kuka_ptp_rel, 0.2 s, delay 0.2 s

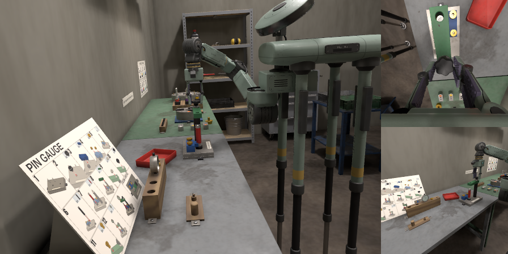R joints 80 114 -50 118 -49 109 -35, 525 -60 232, 0 -1 -100, 100 -1 0, 39. Torso joints 605. Base. Camera 451 1288 446, 8 -97 -25, -100 -6 -7

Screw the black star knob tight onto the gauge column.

PTP_REL {A1 -0.04, A2 0.03, A3 -0.01, A4 -0.08, A5 0.13, A6 0.04, A7 25.27}
GRIP(29.9)
